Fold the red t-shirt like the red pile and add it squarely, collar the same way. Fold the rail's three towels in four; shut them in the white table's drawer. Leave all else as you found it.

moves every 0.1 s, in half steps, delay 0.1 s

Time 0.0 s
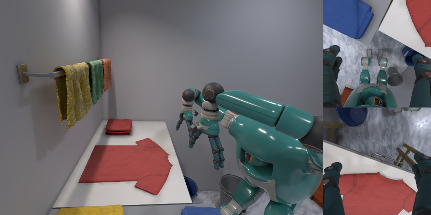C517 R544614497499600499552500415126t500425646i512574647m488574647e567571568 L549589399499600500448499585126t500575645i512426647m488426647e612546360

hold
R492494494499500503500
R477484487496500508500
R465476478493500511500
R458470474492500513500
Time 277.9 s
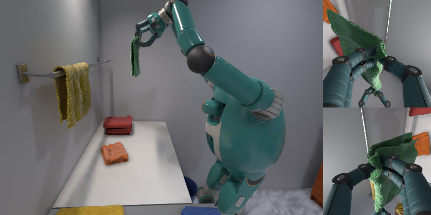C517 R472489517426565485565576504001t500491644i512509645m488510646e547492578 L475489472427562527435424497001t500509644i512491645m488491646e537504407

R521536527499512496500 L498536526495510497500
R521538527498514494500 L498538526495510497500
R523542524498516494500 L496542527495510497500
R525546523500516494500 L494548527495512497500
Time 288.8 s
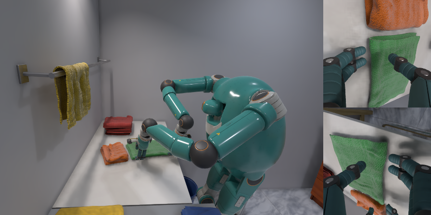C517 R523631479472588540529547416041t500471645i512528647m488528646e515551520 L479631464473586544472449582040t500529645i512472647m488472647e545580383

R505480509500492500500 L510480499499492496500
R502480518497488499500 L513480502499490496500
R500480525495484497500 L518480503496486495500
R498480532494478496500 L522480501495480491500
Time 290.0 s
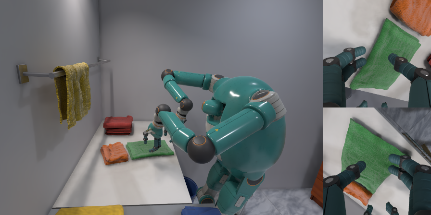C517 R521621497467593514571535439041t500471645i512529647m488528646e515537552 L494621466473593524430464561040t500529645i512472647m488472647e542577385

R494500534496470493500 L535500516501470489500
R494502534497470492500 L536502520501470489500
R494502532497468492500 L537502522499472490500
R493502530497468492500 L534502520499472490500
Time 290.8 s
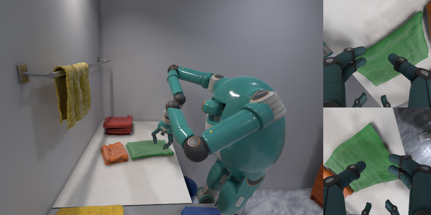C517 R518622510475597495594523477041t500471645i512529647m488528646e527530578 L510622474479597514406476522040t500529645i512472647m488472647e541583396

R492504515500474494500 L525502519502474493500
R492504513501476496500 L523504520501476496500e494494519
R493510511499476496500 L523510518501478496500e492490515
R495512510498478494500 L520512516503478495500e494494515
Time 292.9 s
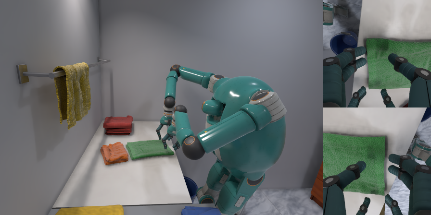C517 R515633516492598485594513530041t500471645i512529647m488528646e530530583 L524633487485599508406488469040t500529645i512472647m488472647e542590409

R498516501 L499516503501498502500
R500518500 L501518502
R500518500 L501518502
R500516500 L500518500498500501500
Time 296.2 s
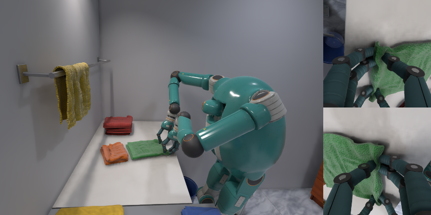C517 R511640514470593478589535528002t500490646i512511646m488508648e532542587 L521641486467594502410470468007t500517647i512490646m488495649e541588410

Ri500497501m500496499 Li500505500
Ri500496501m500497498 Li500506500
Ri500495500 Lt500486494i500508496m500511495
Ri500495500 Lt500476488i500515492m500519490
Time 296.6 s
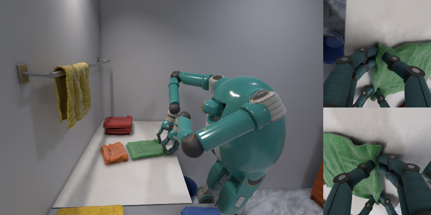C517 R511640514470593478589536527002t500488647i512507647m488507648e532542587 L521641486467594502410469468007t500518647i512493647m488494648e541588410

R498504501i500494500 Lt500468482i500521488m500525486
Ri500499500m500497499
Rt500515494i500491496m500488495 Li500519490
R496500499t500525487i500484491m500481490 L497498499t500476488i500514493m500518491
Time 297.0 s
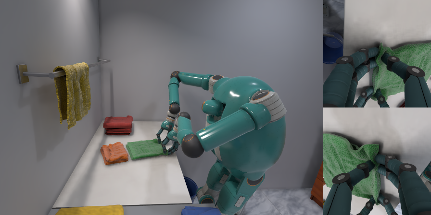C517 R511640514470593478589536527001t500487647i512505647m488506647e532542587 L520641486467594502410469468002t500515646i512496645m488497646e541588410

R493492498501500497500t500530482i500478488m500476487 L495490497499500498500t500482492i500510496m500513494
R489486499501500496500t500529482i500478487 L491484497t500485494i500508497m500511495
R489482499501500496500i500479488 L488480496501500496500
R487478498503500495500t500523487i500483491m500482491 L485476494503500495500
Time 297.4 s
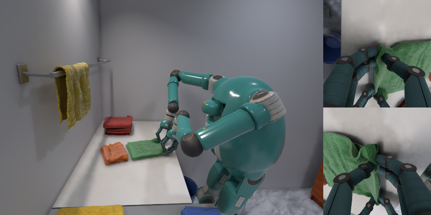C517 R509638514472593478590534528000t500490646i512504646m488504647e532540587 L519639486468595502410470468003t500516646i512495646m488497647e540587410

R486474496503498495500t500517492i500488494m500487494 L485474494503500495500t500482493i500509496m500512494
R486474496503500495500t500515493i500489495m500488495 L486474496501500496500
R486478496503500495500t500518491i500487493m500486493 L488476496501500496500t500484493
R488480496501500496500t500514493i500490495m500489495e494474489 L488478496i500509496
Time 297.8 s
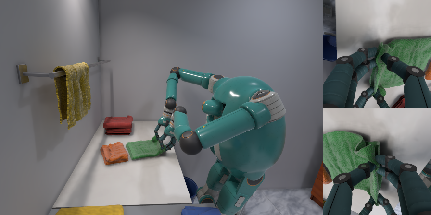C517 R506633513475595480591530528000t500490646i512504647m488504647e531535585 L516633485472596503409474468003t500515646i512494646m488497647e538584409

R491484497501500496500 L490482495501500497500
R494490500 L495488497
hold
Rt500516492i500489494m500488494
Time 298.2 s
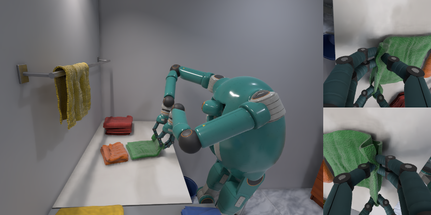C517 R505629512477595480592528529000t500490646i512504647m488504647e530530583 L514629484473596504409476468003t500516646i512494646m488497647e537582408

R500500500t500514493i500490495m500489495 Lt500483493i500510496m500513494
Lt500480490i500513494m500515492
R496498499499500498500 L495500497501500497500t500476488i500515492m500518490
R491496499501500496500 L490496495t500482492i500511495m500513493
R484492497503500495500 L485492494503500495500t500485494i500509497m500512495
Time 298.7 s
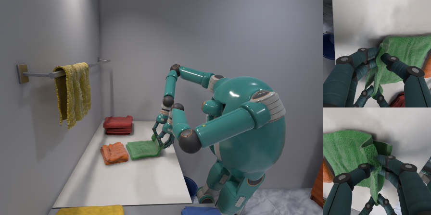C517 R504629512478596480592527529000t500490646i512504646m488504647e530530583 L513629484474597504408477468002t500515646i512495646m488497647e537582408

R479490494503500495500t500516493i500489495m500488495 L481488494502500493500t500482492i500511495m500514493
R479490492502500493500t500519491i500487494m500486493 L479486492501500491500t500479490i500513494m500516492
R477488493502500493500t500521489i500485492m500484492 L476486491504500492500t500476488i500516492m500518490
R479488494503500495500t500523487i500482491m500481490 L479490492504500492500t500474486i500517491m500520489
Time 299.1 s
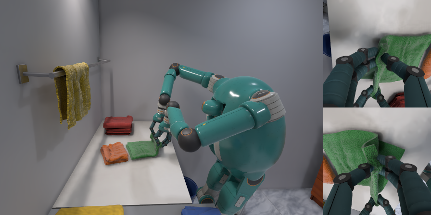C517 R500627511483597482593522529000t500490646i512505647m488504647e529528580 L509627482479598505407482467003t500515646i512494646m488496647e536580407

R484490495503498495500t500518491i500487494m500486493 L483492493502500493500t500472485i500519490m500522488
R489496497 L490494495t500471484i500520490m500523487
Rt500514493i500490495m500489495
Rt500517492i500488494m500487494
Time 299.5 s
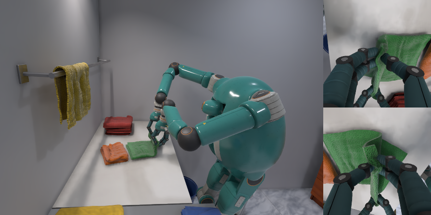C517 R497625510486597483593519531000t500490646i512505647m488504647e527526578 L506625481483598507407486467002t500514646i512495646m488497647e536579406

R501500502t500520490i500485493m500485492
Rt500523487i500483491m500482490
R496500499501502497500t500526485i500480489m500479489 L495500497501500497500
R486500496501500496500t500528483i500478488m500478488 L485500494
R477502493502500493500 L479500492503500495500
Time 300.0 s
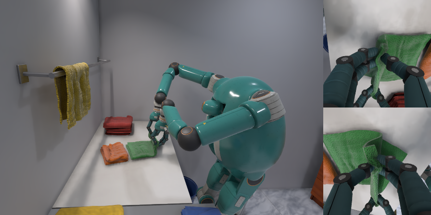C517 R496625509487598483594518530000t500490646i512504647m488504647e527527577 L505625481484598507406487467001t500514646i512495646m488497647e536578406

R474502492504500492500 L477502493502502493500
R472502492503500491500i500479488 L473502490502500493500
R470502491503500489500e484506472 L472502490504500492500
R468506492504500488500 L469504489503500491500
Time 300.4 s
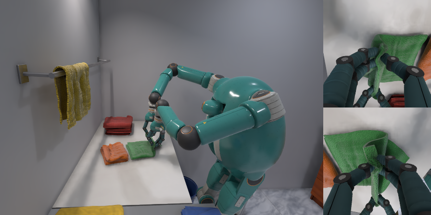C517 R490625508493599485595511531000t500491645i512504647m488504647e524528573 L500625479489599509406492467001t500514646i512495646m488497647e535577405

R463510491504498488500 L467508488503500489500
R463518491506498485500 L467516488504500488500
R464520493506500485500 L467518488504502488500
R466522494506500485500 L468520487504502488500
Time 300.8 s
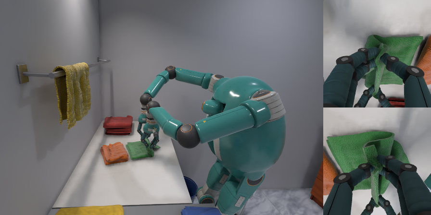C517 R483628505504599489595500532000t500491645i512504647m488504647e520532565 L493628477497599512405501468001t500514646i512495646m488496647e535576407

R471524495506500485500 L471520489503500491500
R475522496504500488500 L476522491502500493500
R478522499504498488500 L480520492502500493500
R481520500505498490500 L485518492503500495500
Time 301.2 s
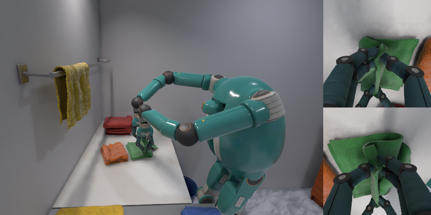C517 R477632504514599492594489532000t500491645i512504647m488504647e516540557 L488632475504599514405509469001t500514645i512495646m488496647e534576410

R485520499504500492500 L485516492501500496500
R490514501503500495500 L489512493
R495508504
hold
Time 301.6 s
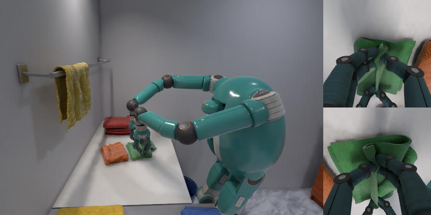C517 R475636503521598494593483533000t500491645i512504647m488504647e515546550 L485635474507599515406512469001t500514645i512495646m488496647e534576413

hold
hold
R495502504
R492502503
R489502499
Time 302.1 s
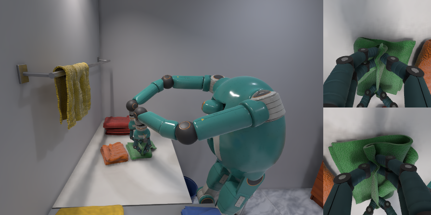C517 R475636503520598494593483533000t500491645i512504647m488504647e515547550 L485635475507599515406511469001t500514645i512495646m488496647e534576413

R485502499
R485502499
R485502501m500478487
R487502500
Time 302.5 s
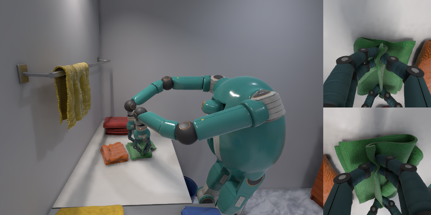C517 R472636502521598494593483533000t500491645i512504647m488504647e514548547 L485635474507599515406511469001t500514645i512495646m488496647e534576413

R490504501e498500488
hold
R495500504
hold
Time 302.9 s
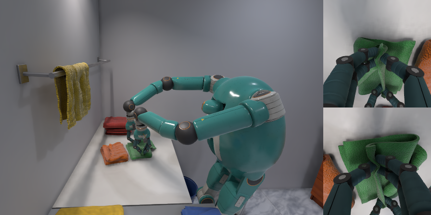C517 R471637501521598494593483533000t500491645i512504647m488504647e514549545 L485635474507599515406511469001t500514645i512495646m488496647e534576413

hold
R495500504t500527484m500478488
R493498504t500516490i500490493m500489493
R493498504t500495498i500510499m500510499
R492498503t500479500i500524500m500520500
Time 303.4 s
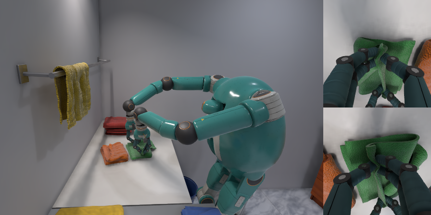C517 R470636501521598494593483533000t500491645i512505646m488505646e514549544 L485635474507599515406511469001t500514645i512495646m488496647e534576413

R490498501t500476501i500525501m500524500
R491498499t500480501i500520501m500521500 L502502499502500499500t500474486i500518491m500521488
R492496496t500492500i500509500m500511500 L500502500t500480490i500513494m500517491
R492496496t500499500i500502500m500503500 Lt500486494i500509496m500512494
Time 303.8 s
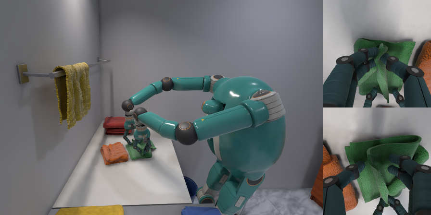C517 R468636501520598494593483533045t500468645i512530647m488530646e514549543 L485635474507599515406512469001t500514645i512495646m488496647e534576412

R492496496 Li500508496
R493496498
R493496498 Li500509496
R492498496
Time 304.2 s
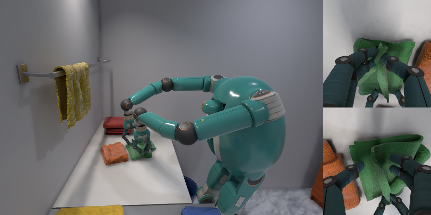C517 R467635501520598494593483533046t500468645i512531647m488531646e514550541 L485635474507599515406512469002t500514646i512494646m488496647e534576412

R493498498
R496496499
R496486501499502503500
R496474501497502505500
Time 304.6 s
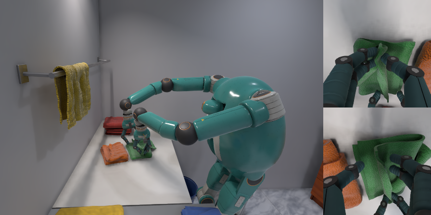C517 R465634500520598494593483532046t500468645i512530647m488530646e514550539 L485635474507599515406512469002t500514646i512494646m488496647e534576412

R497468503497500505500
R500468500496500506500
R501472502496500506500
R503474503494500506500e505470528
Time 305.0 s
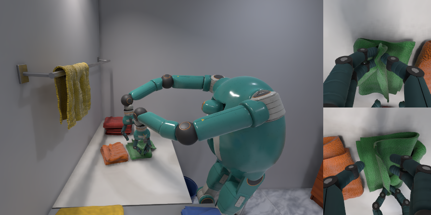C517 R465627501516598491594488532046t500468645i512530647m488530646e514545544 L485635474507599515406512469002t500514646i512494646m488496647e534576412

R515476506490502508500
R529478511488502508500
R545482517486502509500
R555484520486502509500
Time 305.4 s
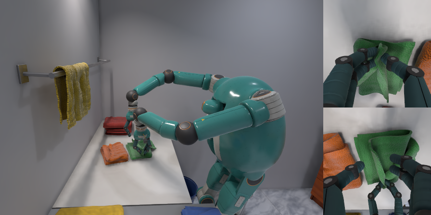C517 R469622502509598484595496532046t500468645i512530647m488530646e516538555 L485635474507599515406512469002t500514646i512494646m488496647e534576412

R556490515487500506500e529472568
R552498510489500506500
R548502505491500503500
R545504502492500503500
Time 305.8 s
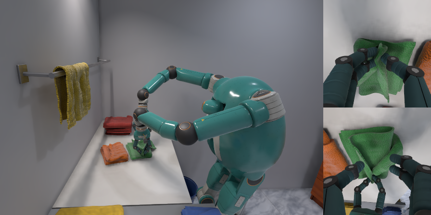C517 R481620505503597475595505531046t500468645i512530647m488530646e522532570 L485635474507599515406512469002t500514646i512494646m488496647e534576412

R542508501494500502500
R537512498494500502500
R533512498e509496514
R532514496496500501500e507496508
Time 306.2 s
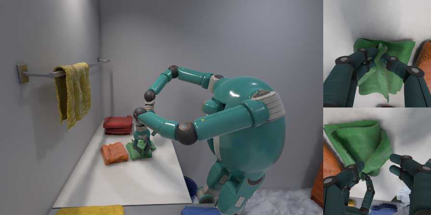C517 R490622505502595470595508531046t500468645i512530647m488530646e526532577 L485635474507599515406512469002t500514646i512494646m488496647e534576412

R528512495494500502500e507498508
R524512496e504502507
R516510497
hold
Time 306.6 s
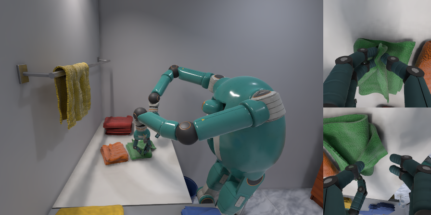C517 R495625504501595468595510530046t500468645i512530647m488530646e527531578 L485635474507599515406512469002t500514646i512494646m488496647e534576413

hold
hold
hold
R501502502502500506500t500496500i500505500m500505500
R503502501502498512500t500490500i500510500m500510500
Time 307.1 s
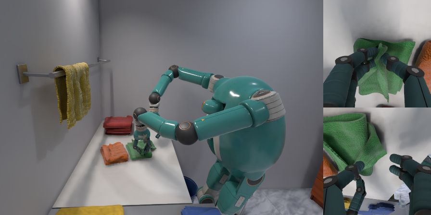C517 R496625504501595468595510531046t500468645i512530647m488530646e527531578 L485635474507599515406512469002t500514646i512494646m488496647e534576412

R504500501502498514500t500491500
R504500501504498513500
R504502501505496515500
R506504500504496520500
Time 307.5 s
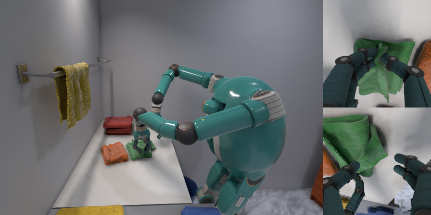C517 R496625504492595470593518532063t500459645i512539647m488539646e527529579 L485635474507599515406512469002t500514646i512494646m488496647e534576412

R505506503505496522500
R504508501505494522500
R504512499507494521500
R504514499508496523500 L500500500
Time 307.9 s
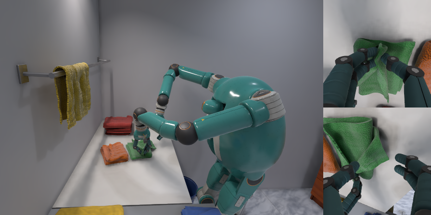C517 R497627505479594473588531536064t500459645i512540647m488540646e528529579 L485635474507599515406512469002t500514646i512494646m488496647e534576412

R502514499505496522500
R502514499504496520500
R502516499504496518500
R499518498503496516500
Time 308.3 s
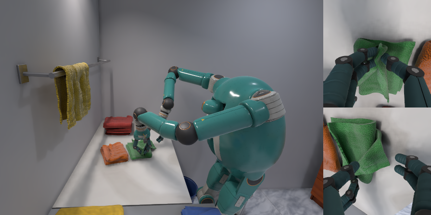C517 R497630505465590476581542541065t500459645i512540647m488540646e527534579 L485635474507599515406512469002t500514646i512494646m488496647e534576412

R495524497500498513500
R492528496498500507500
R492520496499500503500
R492508494499500503500
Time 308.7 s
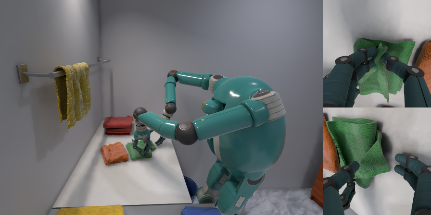C517 R496635504457587476576549542065t500459645i512540647m488540646e526541579 L485635474507599515406512469002t500514646i512494646m488496647e534576412

R490500495
R488500496
R485500492
R485500492
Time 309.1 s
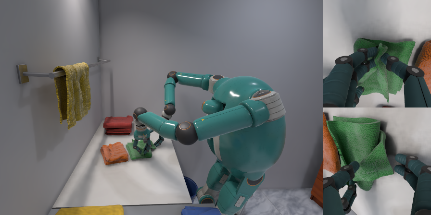C517 R494636503456586476576550542065t500459645i512540647m488540646e525542578 L485635474507599515406512469002t500514646i512494646m488496647e534576412

R485500492
R485500492
R487500492
R487500494
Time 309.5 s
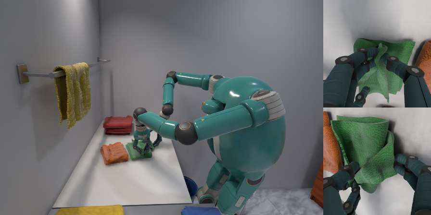C517 R491636501456586476576550542065t500459645i512540647m488540646e524542576 L485635474507599515406512469002t500514646i512494646m488496647e534576412

R490500495
R492500494
hold
hold
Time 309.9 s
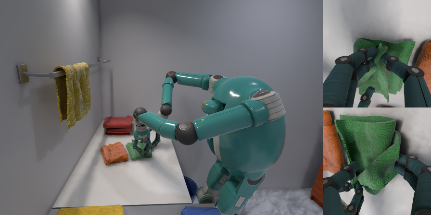C517 R488636500456587476576550542065t500459645i512540647m488540646e523542574 L485635474507599515406512469002t500514646i512494646m488496647e534576412

hold
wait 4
R503494503499500498500
R504486505497502499500
R501482504496502499500
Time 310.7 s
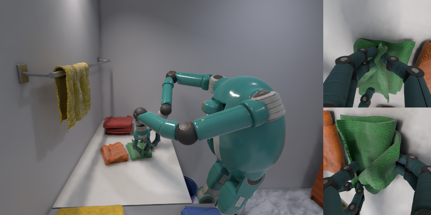C517 R489635500457587476576550541065t500459645i512540647m488540646e523541574 L485635474507599515406512469002t500514646i512494646m488496647e534576412

R501482504495502497500e504480505
R501482504497502497500e504480505
R499484504497504497500e507486508
R495482504495504497500
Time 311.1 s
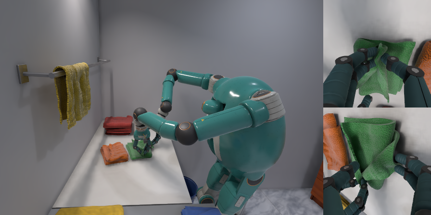C517 R489631501457587474578550538065t500459645i512540647m488540646e525538576 L485635474507599515406512469002t500514646i512494646m488496647e534576412

R495482504495504497500
R491484505496506495500
R487482504496506495500
R480484502496506495500
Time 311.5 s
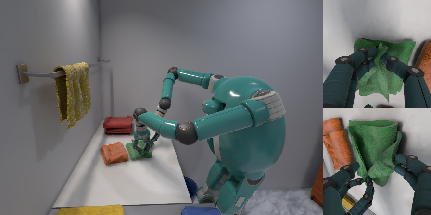C517 R487627502459587472581549533065t500459645i512540647m488540646e526535578 L485635474507599515406512469002t500514646i512494646m488496647e534576413

R477488501496506495500
R477492501498506494500
R475496500500506494500
R470500499500506494500
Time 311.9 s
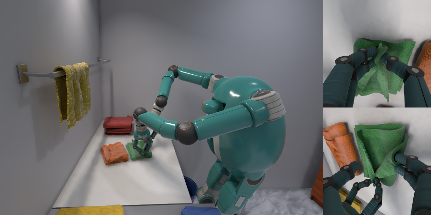C517 R483624502461588472584546529065t500459645i512540647m488540646e526532577 L485635474507599515406512469002t500514646i512494646m488496647e534576413

R470502497500506494500
R468502498500506494500
R468502498500506494500
R472502497501504496500
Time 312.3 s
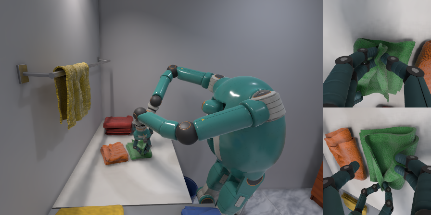C517 R476625502464590474587542525065t500459645i512540647m488540646e524531573 L485635474507599515406512469002t500514646i512494646m488496647e534576413

R474502498501502497500
R474504498501502497500
R476502497
R478502499499502498500
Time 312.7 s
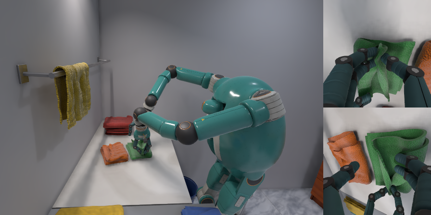C517 R470625501466591475589539523065t500459645i512540647m488540646e522531569 L485635474507599515406512469002t500514646i512494646m488496647e534576413

R481504500499502498500
R483504499501502497500
R483504499
R483504499500502500500
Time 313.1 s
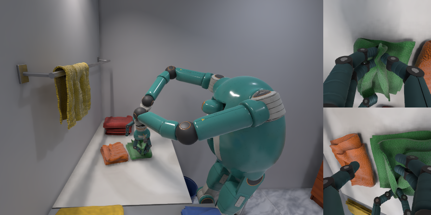C517 R466626501468591476590538522065t500459645i512540647m488540646e521533567 L485635474507599515406512469002t500514646i512494646m488496647e534576413

R487502498500502500500
R493500498
hold
hold
